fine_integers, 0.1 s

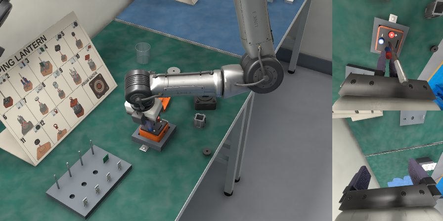R 576 -150 359, 0 0 -100, 0 100 0, 94. L 220 96 99, -25 -1 -97, -6 100 1, 13. Base. Camera 1008 584 1046, -63 -34 -70, -47 88 -1
57611,-14982,35895,3,31412,-9,9400,22042,9575,9852,843,-28824,22,1277,0,0,0

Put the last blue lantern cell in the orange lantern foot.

57608,-14982,35895,3,31412,-8,9400,22042,9576,9451,842,-28828,32,905,-16,-2,0
